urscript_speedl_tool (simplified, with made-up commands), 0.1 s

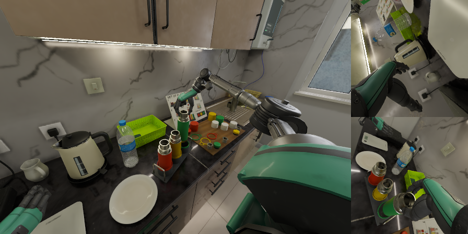R 54 294 581, 0 100 0, -100 0 -7, 39, tips 15 20 124, 24 74 125, 5 74 125, -10 43 56, -22 42 51. L -459 422 163, -88 20 43, -44 0 -90, 96, tips 15 12 123, 22 -105 124, 4 -106 125, -13 -107 121, -28 -105 102. Base. Head -39 27. Camera 573, 1 48 88, 100 -2 0

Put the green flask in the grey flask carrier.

right: speedl(in_tool([0.006, -0.013, 0.040, 0.00, 0.00, 0.00]), a=5)
right: rq_move(192)
right: set_thumb([-0.005, -0.025, 0.010])
right: set_index([-0.001, 0.015, 0.010])
right: set_middle([0.010, 0.014, 0.009])
right: set_ring([0.000, 0.000, 0.000])
right: set_little([0.000, 0.000, 0.000])
left: speedl(in_tool([0.000, 0.000, 0.000, 0.00, 0.00, 0.00]), a=5)
left: rq_move(0)
left: set_thumb([0.000, 0.000, 0.000])
left: set_index([0.000, 0.000, 0.000])
left: set_middle([0.000, 0.000, 0.000])
left: set_ring([0.000, 0.000, 0.000])
left: set_little([0.000, 0.000, 0.000])
set_base([0.000, 0.000, 0.00])
set_head([0.00, 0.00])
